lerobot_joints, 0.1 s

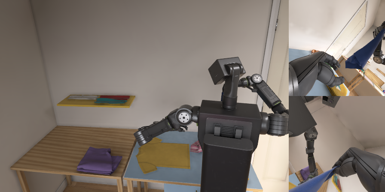R joints 66 26 -39 98 129 -72 -53, 427 16 1421, -13 69 -72, -40 63 67, 0, tips 8 35 104, 15 39 104, 3 41 106, -11 38 102, -24 40 92. L joints -9 56 -7 92 144 -65 -18, 389 261 1122, -32 -93 -15, -94 33 -2, 26, tips 13 -20 105, 20 -59 106, 5 -58 106, -8 -34 56, -18 -33 50. Torso joints 938. Base. Camera -947 55 1906, 87 33 -36, 34 -94 -5
{"right_j1.pos": 66.4, "right_j2.pos": 26.3, "right_j3.pos": -38.6, "right_j4.pos": 97.6, "right_j5.pos": 128.6, "right_j6.pos": -72.3, "right_j7.pos": -53.3, "right_grip.pos": 0, "right_thumb_x.pos": 8.1, "right_thumb_y.pos": 34.7, "right_thumb_z.pos": 104.5, "right_index_x.pos": 14.9, "right_index_y.pos": 39.0, "right_index_z.pos": 104.1, "right_middle_x.pos": 2.9, "right_middle_y.pos": 40.7, "right_middle_z.pos": 106.2, "right_ring_x.pos": -10.8, "right_ring_y.pos": 38.0, "right_ring_z.pos": 102.3, "right_little_x.pos": -23.7, "right_little_y.pos": 40.3, "right_little_z.pos": 92.0, "left_j1.pos": -8.6, "left_j2.pos": 56.1, "left_j3.pos": -7.4, "left_j4.pos": 91.9, "left_j5.pos": 144.0, "left_j6.pos": -65.1, "left_j7.pos": -18.3, "left_grip.pos": 33, "left_thumb_x.pos": 12.6, "left_thumb_y.pos": -19.5, "left_thumb_z.pos": 104.5, "left_index_x.pos": 19.7, "left_index_y.pos": -58.7, "left_index_z.pos": 105.7, "left_middle_x.pos": 5.3, "left_middle_y.pos": -58.1, "left_middle_z.pos": 105.6, "left_ring_x.pos": -8.3, "left_ring_y.pos": -33.7, "left_ring_z.pos": 55.7, "left_little_x.pos": -18.2, "left_little_y.pos": -32.9, "left_little_z.pos": 50.3, "t1.pos": 938.4, "forward.pos": 0.0, "left.pos": 0.0, "turn_left.pos": 0.0}

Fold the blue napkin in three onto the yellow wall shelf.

{"right_j1.pos": 66.4, "right_j2.pos": 26.3, "right_j3.pos": -38.6, "right_j4.pos": 97.6, "right_j5.pos": 128.7, "right_j6.pos": -72.3, "right_j7.pos": -53.3, "right_grip.pos": 0, "right_thumb_x.pos": 14.2, "right_thumb_y.pos": 51.7, "right_thumb_z.pos": 97.4, "right_index_x.pos": 16.6, "right_index_y.pos": 30.5, "right_index_z.pos": 100.4, "right_middle_x.pos": 3.8, "right_middle_y.pos": 34.7, "right_middle_z.pos": 102.5, "right_ring_x.pos": -10.8, "right_ring_y.pos": 38.0, "right_ring_z.pos": 102.3, "right_little_x.pos": -23.6, "right_little_y.pos": 40.2, "right_little_z.pos": 92.0, "left_j1.pos": -4.4, "left_j2.pos": 55.6, "left_j3.pos": -12.4, "left_j4.pos": 90.0, "left_j5.pos": 144.6, "left_j6.pos": -66.9, "left_j7.pos": -10.2, "left_grip.pos": 33, "left_thumb_x.pos": 12.5, "left_thumb_y.pos": -19.5, "left_thumb_z.pos": 104.6, "left_index_x.pos": 19.4, "left_index_y.pos": -58.2, "left_index_z.pos": 105.4, "left_middle_x.pos": 5.3, "left_middle_y.pos": -57.7, "left_middle_z.pos": 105.5, "left_ring_x.pos": -8.3, "left_ring_y.pos": -33.6, "left_ring_z.pos": 55.7, "left_little_x.pos": -17.9, "left_little_y.pos": -32.7, "left_little_z.pos": 50.1, "t1.pos": 938.4, "forward.pos": 0.0, "left.pos": -0.1, "turn_left.pos": 0.0}
